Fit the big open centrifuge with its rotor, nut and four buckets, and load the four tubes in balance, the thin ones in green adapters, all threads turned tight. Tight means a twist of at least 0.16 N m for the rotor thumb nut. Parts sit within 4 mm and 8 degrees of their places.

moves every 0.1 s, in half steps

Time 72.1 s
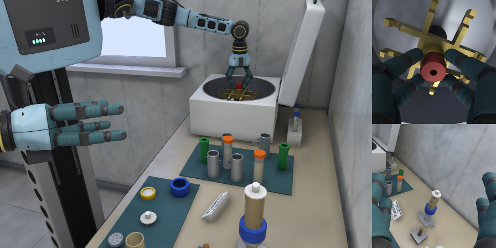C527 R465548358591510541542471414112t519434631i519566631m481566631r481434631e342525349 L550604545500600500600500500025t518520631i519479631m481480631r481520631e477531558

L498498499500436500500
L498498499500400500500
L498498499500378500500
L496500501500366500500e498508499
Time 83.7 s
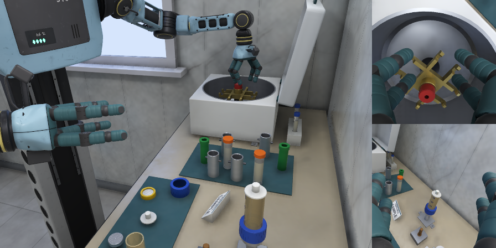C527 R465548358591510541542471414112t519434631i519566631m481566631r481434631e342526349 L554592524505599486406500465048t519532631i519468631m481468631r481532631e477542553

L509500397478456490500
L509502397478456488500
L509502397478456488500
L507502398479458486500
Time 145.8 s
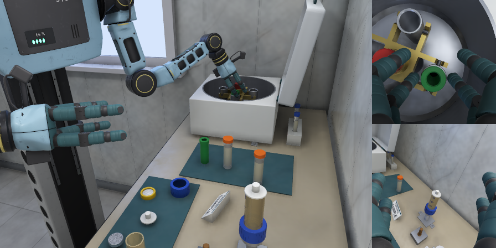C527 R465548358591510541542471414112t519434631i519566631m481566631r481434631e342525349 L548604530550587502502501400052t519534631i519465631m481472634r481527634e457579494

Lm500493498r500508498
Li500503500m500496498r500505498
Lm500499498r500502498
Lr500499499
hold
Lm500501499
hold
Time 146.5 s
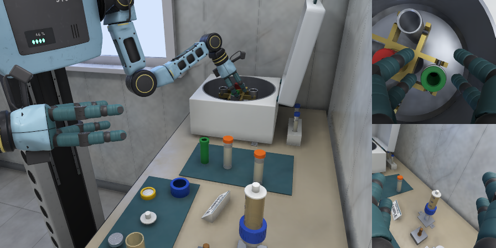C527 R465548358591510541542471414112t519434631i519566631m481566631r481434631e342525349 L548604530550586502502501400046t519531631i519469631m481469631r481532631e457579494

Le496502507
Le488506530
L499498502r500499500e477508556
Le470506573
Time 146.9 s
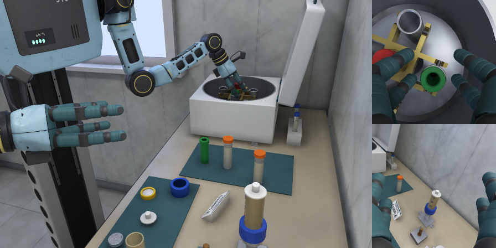C527 R465548357591510541542471414112t519434631i519566631m481566631r481434631e342526349 L548603530550586502502502400046t519531631i519469631m481469631r481531631e455580498

L498492501e472500580
L496470499498500499500e486496567
L496448491e503496542
L497436474e515496514
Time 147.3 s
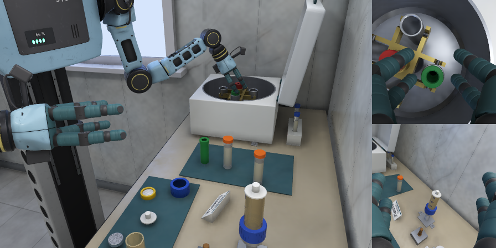C527 R465548358591510541542471414112t519434631i519566631m481566631r481434631e342526349 L548598530550586502502501400046t519531631i519469631m481469631r481531632e452580509

L492442452e512500493
L484464421498498501500e498504470
L472486397e479506455
L459500381497498503500e461506446
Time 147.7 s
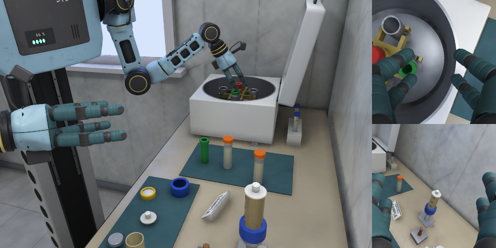C527 R465548358591510541542471414112t519434631i519566631m481566631r481434631e342526349 L545592516550587502503501400046t519531631i519469631m481469631r481531632e452581506

L448508378499498502500e447504444
L436516382499498502500e433502447
L429524388499498502500e422500460
L423530394e419496495
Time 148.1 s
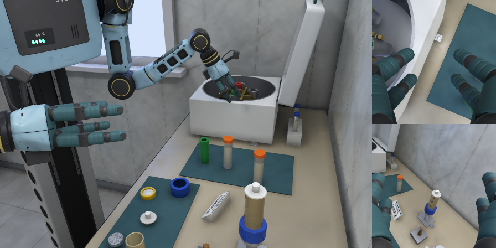C527 R465548357591510541542471414112t519434631i519566631m481566631r481434631e342526349 L536595498549587503505501400046t519531631i519469631m481469631r481531632e441581497

L417536401497498503500e419492524
L411540406e425488542
L406542411e430484545
L402540416e438482547
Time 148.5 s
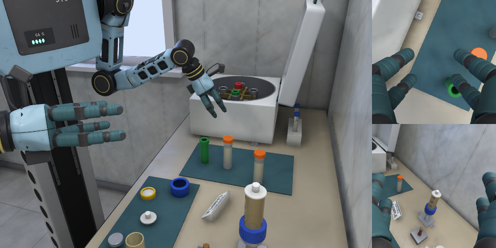C527 R465548358591510541542471414112t519434631i519566631m481566631r481434631e342526349 L519602479548588503506501400046t519531631i519469631m481469631r481531632e427579502

L405536423499498504500e452484547
L418530437e468486541
L438524454e478490527
L463516476
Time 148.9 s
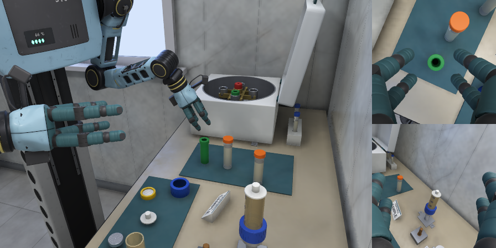C527 R465548357591510541542471414112t519434631i519566631m481566631r481434631e342526349 L506606469547588504507501400046t519531631i519469631m481469631r481531632e420577509

hold
L494502498
hold
hold
L514514504
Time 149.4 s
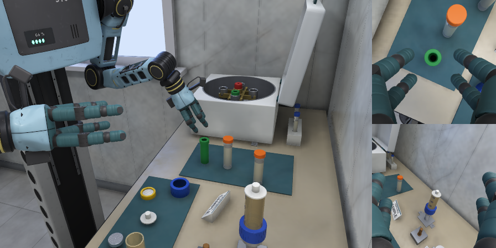C527 R465548357591510541542471414112t519434631i519566631m481566631r481434631e342526349 L505607468547588504507500400046t519531631i519469631m481469631r481531632e419576509

L527530507
L539546508
L539554508
L529554506
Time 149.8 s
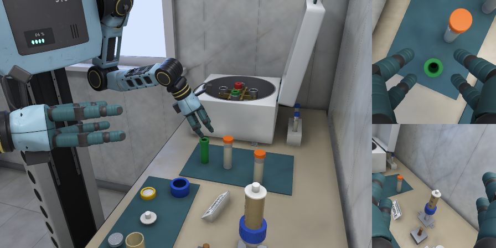C527 R465548357591510541542471414112t519434631i519566631m481566631r481434631e342526349 L510613468547588504507501400046t519531631i519469631m481469631r481531632e422578509

L515548504
L505542503
L499534504e502500509
L499522504
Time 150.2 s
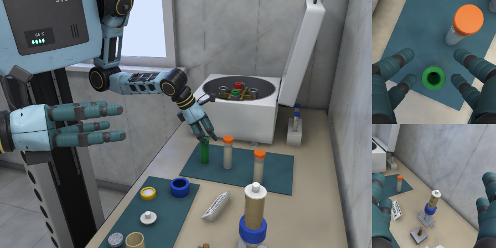C527 R465548357591510541542471414112t519434631i519566631m481566631r481434631e342526349 L512621469547588504507501400046t519531631i519469631m481469631r481531632e423578509

hold
hold
L499500502
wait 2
Lm500511501r500488500
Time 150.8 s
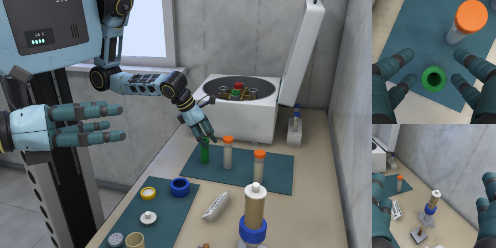C527 R465548357591510541542471414112t519434631i519566631m481566631r481434631e342526349 L512622469547588504507500400046t519531631i519469631m481469631r481531632e423578510

Lm500508502r500491502
Lm500509502r500491501
Lm500510500r500490500
Lm500511500r500489500
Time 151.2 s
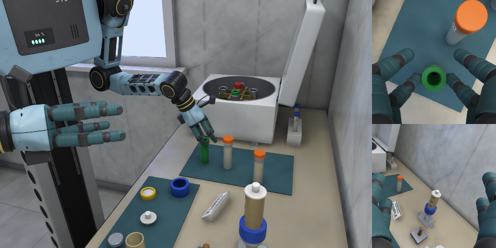C527 R465548357591510541542471414112t519434631i519566631m481566631r481434631e342526349 L512622469547588504507500400046t519531631i519469631m481477633r481523633e423578510

Lm500512499r500488499
Lr500487499
Lm500512498r500488498
hold
Lr500488497
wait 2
L503476505
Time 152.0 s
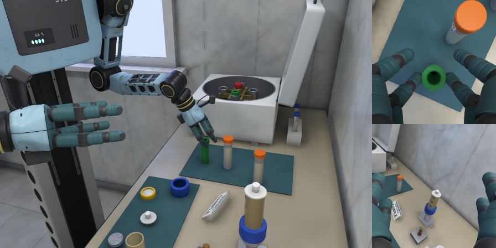C527 R465548357591510541542471414112t519434631i519566631m481566631r481434631e342526349 L512622469547588504507500400046t519531631i519469631m481477635r481522635e423578510

L508446510
L522416527498498499500
L536402545498496499500e537508500
L550398561500494500500e555512502
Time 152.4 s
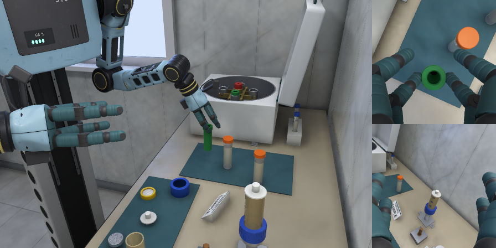C527 R465548357591510541542471414112t519434631i519566631m481566631r481434631e342526349 L516608473547588503508500400046t519531631i519469631m481477635r481522635e426579509

L559400572500492500500e570512502
L564402579500492500500
L563402583500492500500
L558402584500492500500
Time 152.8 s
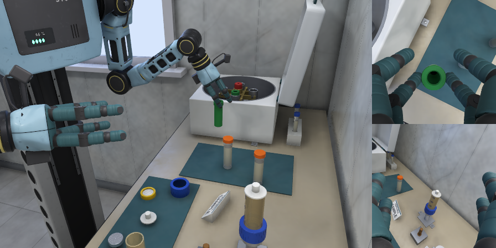C527 R465548357591510541542471414112t519434631i519566631m481566631r481434631e342525349 L527592486546589505512499401046t519531631i519469631m481477635r481522635e438580509

L556402585502492499500
L555404587502490499500e601492510
L554412593501490498500e601484517
L555430604500490500500e587480523
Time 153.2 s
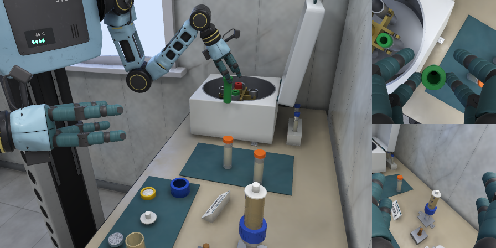C527 R465548357591510541542471414112t519434631i519566631m481566631r481434631e342525349 L537576501546588508517499402046t519531631i519469631m481477635r481522635e455580510

L556452614500488500500e571478529
L554468624500486500500
L548478629502486499500
L541482633502486499500
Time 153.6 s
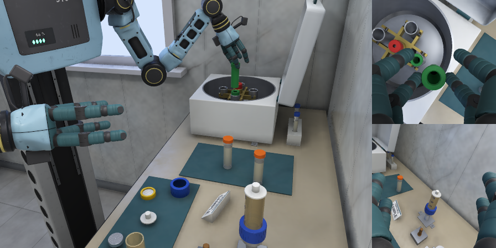C527 R465548358591510541542471414112t519434631i519566631m481566631r481434631e342525349 L545571519545589510523499403046t519531631i519469631m481477635r481522635e466576515

L532484635502486499500
L523488639502484499500e523476545
L515496637502484499500e512478547
L506518626502486499500
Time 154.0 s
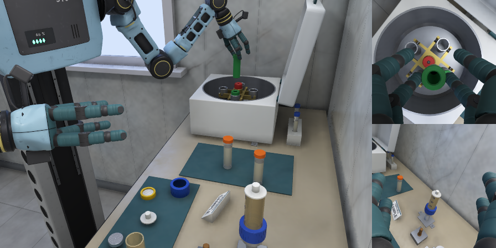C527 R465548358591510541542471414112t519434631i519566631m481566631r481434631e342525349 L550569545544589514532499405046t519531631i519469631m481477635r481522635e470572522

L499540605502488499500
L494558577
L493562550502494499500
L493546527
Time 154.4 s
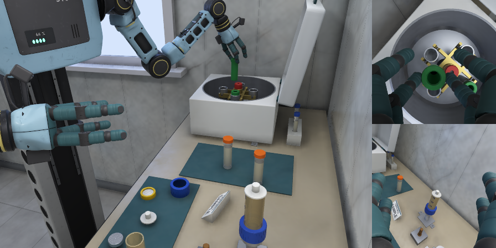C527 R465548358591510541542471414112t519434631i519566631m481566631r481434631e342525349 L550578557544588516536499407046t519531631i519469631m481477635r481522635e468572525

hold
hold
hold
hold
hold
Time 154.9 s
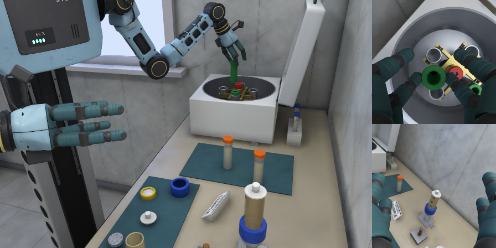C527 R465548358591510541542471414112t519434631i519566631m481566631r481434631e342525349 L550580558544588517537500407046t519531631i519469631m481477635r481522635e466573524

hold
L498500499
hold
hold
L496498499
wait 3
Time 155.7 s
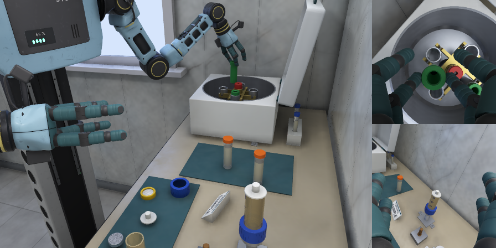C527 R465548358591510541542471414112t519434631i519566631m481566631r481434631e342525349 L550580558544588517537500407046t519531631i519469631m481477635r481522635e466573524

L514496508
L529496514
L543494518
L545496518
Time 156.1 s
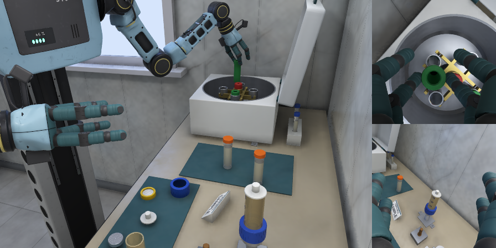C527 R465548358591510541542471414112t519434631i519566631m481566631r481434631e342525349 L555580560544588517537500407046t519531631i519469631m481477635r481522635e469571526

L531504515
L514514508
L501520502
L498524499
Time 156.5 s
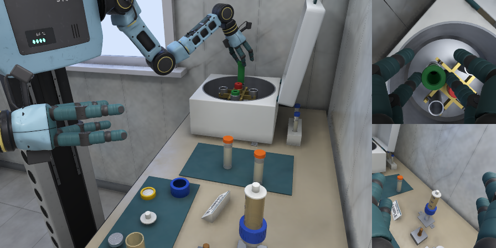C527 R465548358591510541542471414112t519434631i519566631m481566631r481434631e342525349 L558582561544588517537500407046t519531631i519469631m481477635r481522635e472569526

L496526499
L498532501
L498548501e481512495
L498566501e477514494
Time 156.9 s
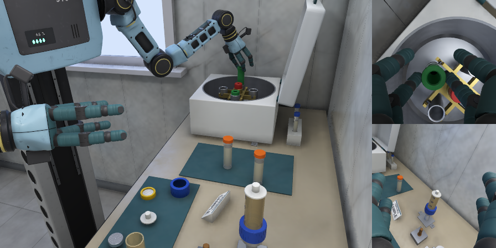C527 R465548358591510541542471414112t519434631i519566631m481566631r481434631e342525349 L558587561544588517537500407046t519531631i519469631m481477635r481522635e470571525

L498578499
L496580499
L496564499
L496546501
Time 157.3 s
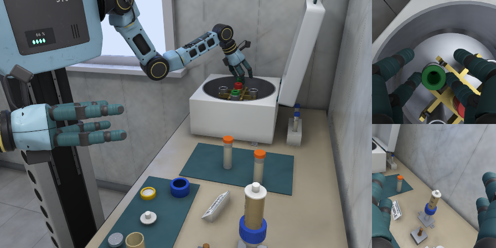C527 R465548358591510541542471414112t519434631i519566631m481566631r481434631e342526349 L558601561544588517537500407046t519531631i519469631m481477635r481522635e466573523

L498524501
hold
hold
hold
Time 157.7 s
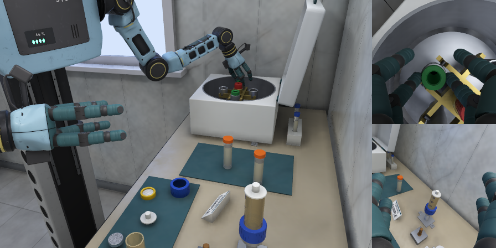C527 R465548358591510541542471414112t519434631i519566631m481566631r481434631e342526349 L558603561544588517537500407046t519531631i519469631m481477635r481522635e466574523

Lm500506499r500494499
Lm500501500r500501500
Lt500502500i500498500m500498500r500502500
Lt500505500i500495500m500496499r500504499
Lt500505500m500491498r500508498
Lt500501500i500499500m500487496r500512496
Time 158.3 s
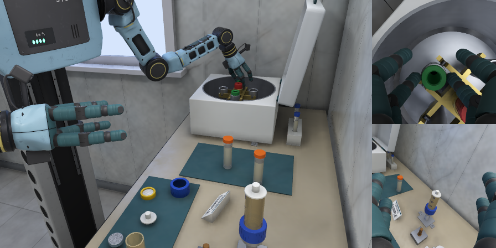C527 R465548358591510541542471414112t519434631i519566631m481566631r481434631e342526349 L558604561544588517537500407053t519535631i519466631m481473634r481526634e466574523

Lt500496500i500504500m500493497r500507497
Lm500498498r500502498
L498484499m500502499
L499462498m500503500
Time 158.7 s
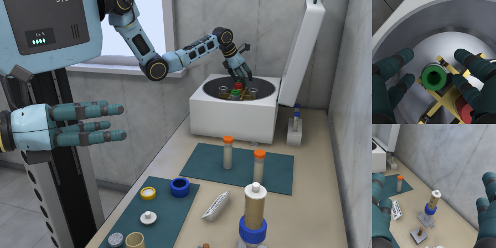C527 R465548358591510541542471414112t519434631i519566631m481566631r481434631e342526349 L558603561544588517537500407046t519531631i519469632m481467632r481533632e466574523

L500440485500504500500m500502500r500498500
L499430467500510500500
L500436438501520498500
L501456409501530498500e494504492
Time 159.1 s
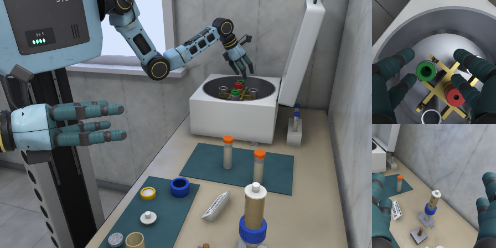C527 R465548358591510541542471414112t519434631i519566631m481566631r481434631e342526349 L558593556545588515532500405045t519531631i519469632m481469632r481531632e467573522

L501476388500538500500
L500492376498542499500
L497500371498542499500
L498504369498544499500
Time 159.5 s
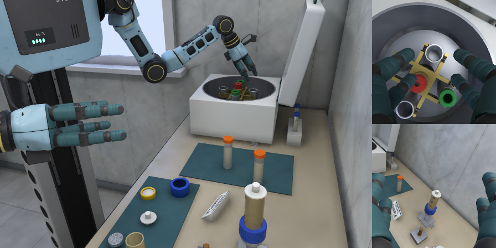C527 R465548358591510541542471414112t519434631i519566631m481566631r481434631e342525349 L559590536548588505511500401045t519531631i519469632m481469632r481531632e465575519

L496508368498544499500
L494510368498544499500
L490512369498544499500
L487512370499544498500e491508481
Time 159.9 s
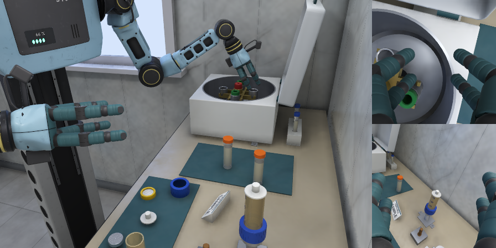C527 R465548358591510541542471414112t519434631i519566631m481566631r481434631e342525349 L558591514548588494486501401045t519531631i519469632m481469632r481531632e463577515

L487514370498544499500e493506481
L485514370498542499500e497506481
L483516369498542499500
L483516369496542499500
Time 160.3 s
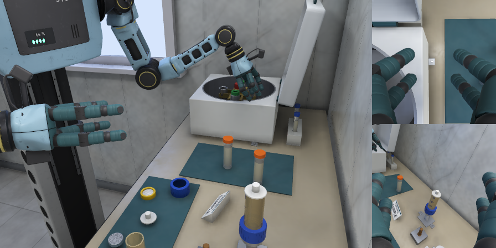C527 R465548358591510541542471414112t519434631i519566631m481566631r481434631e342526349 L556594492545587482462501407045t519531631i519469632m481469632r481531632e462578511

L481516371496544499500
L478518372496544499500
L476518372498542499500
L476518372498542499500
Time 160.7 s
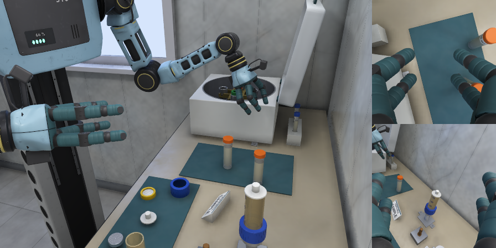C527 R465548358591510541542471414112t519434631i519566631m481566631r481434631e342526349 L553597469540587471441500420045t519531631i519469632m481469632r481531632e463578507

L473518375498542499500
L473518377498542499500
L474516389498536499500
L477514407498530499500
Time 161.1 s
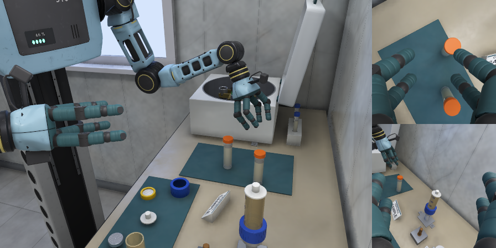C527 R465548357591510541542471414112t519434631i519566631m481566631r481434631e342526349 L548600448532587462424500435045t519531631i519469632m481469632r481531632e466577501

L482510435498522499500
hold
L495500488
L499500498498502499500
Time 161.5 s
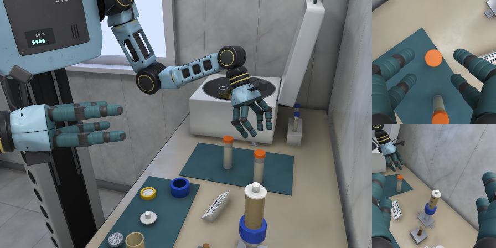C527 R465548357591510541542471414112t519434631i519566631m481566631r481434631e342525349 L546601440529587459418500443045t519531631i519469632m481469632r481531632e466577498

hold
L499500502
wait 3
L499500504
hold
hold
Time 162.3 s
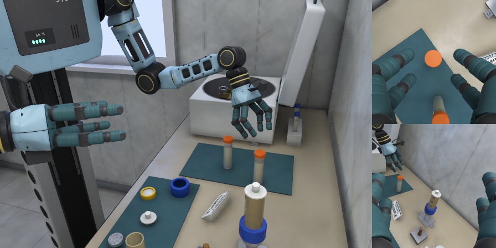C527 R465548357591510541542471414112t519434631i519566631m481566631r481434631e342526349 L546601440528586459418500443045t519531631i519469632m481469632r481531632e466577498

hold
L508512492
L516528479
L522544471
L523552469
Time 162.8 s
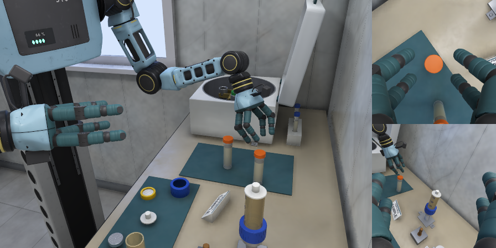C527 R465548358591510541542471414112t519434631i519566631m481566631r481434631e342526349 L548605437528587459418500443045t519531631i519469632m481469632r481531632e468576496

L516552477
L509548488
L503540497
L499534502
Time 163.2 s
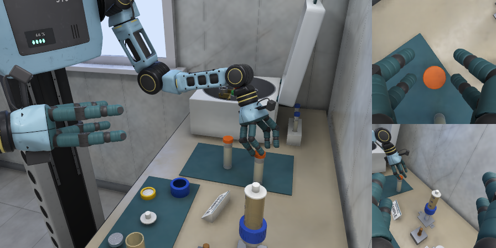C527 R465548357591510541542471414112t519434631i519566631m481566631r481434631e341525349 L551614434528587459418500443045t519531631i519469632m481469632r481531632e469576494

hold
hold
L499502502
hold
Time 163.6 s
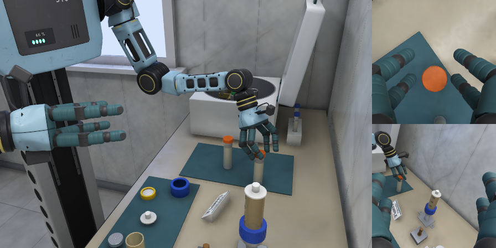C527 R465548357591510541542471414112t519434631i519566631m481566631r481434631e342525349 L551617434528586459418500443045t519531631i519469632m481469632r481531632e468576494

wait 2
Lm500510500r500490500
Lm500507502r500493502
Lm500507502r500493502
Lm500508501r500492501
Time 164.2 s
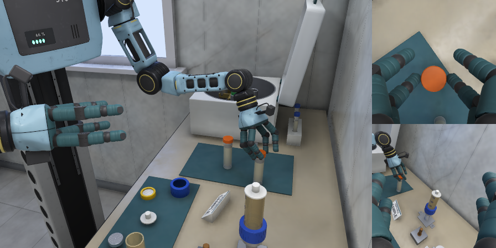C527 R465548357591510541542471414112t519434631i519566631m481566631r481434631e342525349 L551617434528586459418500443045t519531631i519469632m481475633r481524633e468576494

Lm500510500r500490500
Lm500511499r500488498
Lm500511498
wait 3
L499476504
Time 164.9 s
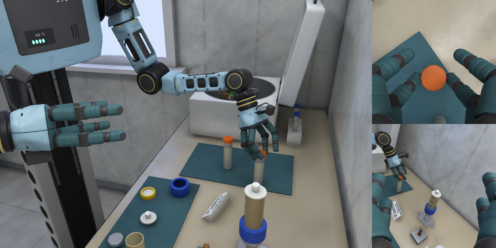C527 R465548357591510541542471414112t519434631i519566631m481566631r481434631e342526349 L551617434528586459418500443045t519531631i519469632m481477634r481523634e468576494

L501450511500496500500
L503424534498488499500
L507414560498480499500
L509414583500474500500
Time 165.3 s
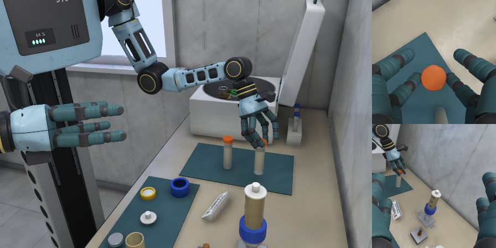C527 R465548357591510541542471414112t519434631i519566631m481566631r481434631e342525349 L551608437530586459420500440045t519531631i519469632m481477634r481523634e468576496

L511418598500470500500
L513422607500466500500e505498535
L514424611500464500500
L511424613501464502500
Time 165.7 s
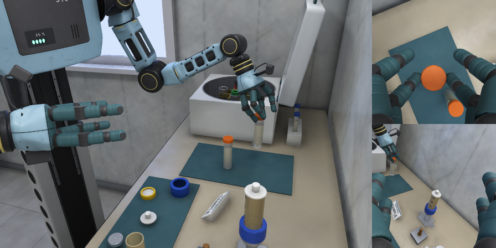C527 R465548358591510541542471414112t519434631i519566631m481566631r481434631e342525349 L554593456538586466434500425045t519531631i519469632m481477634r481523634e468576501

L511424613501464502500
L509424612500464500500
L509424612500462500500
L507426612500462500500
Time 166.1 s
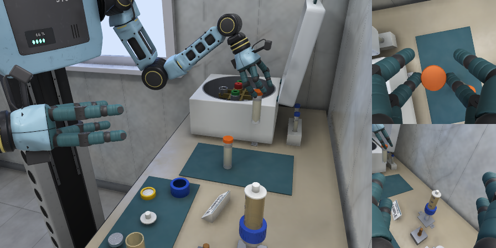C527 R465548358591510541542471414112t519434631i519566631m481566631r481434631e342525349 L556580474544586474451499413045t519531631i519469632m481477634r481523634e470575505

L509426614502462501500
L508436618502462501500
L507448622502460501500
L505468628500458500500
